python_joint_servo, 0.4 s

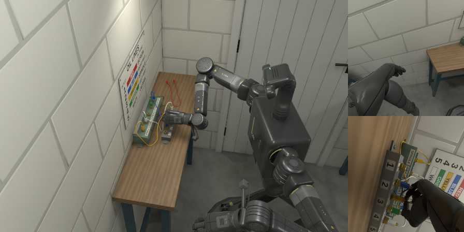R joints 96 52 -123 129 5 -106 48, 451 -347 75, 27 -89 -36, 96 26 8, 0, tips 16 38 105, 20 53 108, 6 43 64, -9 41 57, -21 41 52. L joints 99 99 -65 115 107 -77 26, 344 404 257, 0 -35 -94, -100 0 0, 96, tips 15 12 123, 21 -106 124, 4 -106 125, -13 -107 122, -28 -104 102. Torso joints 284. Base. Camera 522 955 1296, -6 -73 -69, -100 8 0
right.servo_j([1.668, 0.915, -2.151, 2.249, 0.089, -1.849, 0.844])
right.gripper.move(0.000)
right.move_thumb(0.016, 0.038, 0.105)
right.move_index(0.020, 0.053, 0.108)
right.move_middle(0.006, 0.043, 0.064)
right.move_ring(-0.009, 0.041, 0.057)
right.move_little(-0.021, 0.041, 0.052)
left.servo_j([1.726, 1.735, -1.134, 2.012, 1.872, -1.346, 0.458])
left.gripper.move(0.096)
left.move_thumb(0.015, 0.012, 0.123)
left.move_index(0.021, -0.106, 0.124)
left.move_middle(0.004, -0.106, 0.125)
left.move_ring(-0.013, -0.107, 0.122)
left.move_little(-0.028, -0.104, 0.102)
torso.move(0.284)
base.move(0.000, 0.000, 0.000)

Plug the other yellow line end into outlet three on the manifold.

right.servo_j([1.639, 0.912, -2.173, 2.234, 0.077, -1.836, 0.857])
right.move_thumb(0.019, 0.048, 0.100)
right.move_index(0.022, 0.042, 0.101)
right.move_middle(0.006, 0.045, 0.062)
right.move_ring(-0.010, 0.042, 0.056)
right.move_little(-0.021, 0.041, 0.051)
left.servo_j([1.726, 1.724, -1.129, 2.008, 1.867, -1.352, 0.466])
torso.move(0.283)
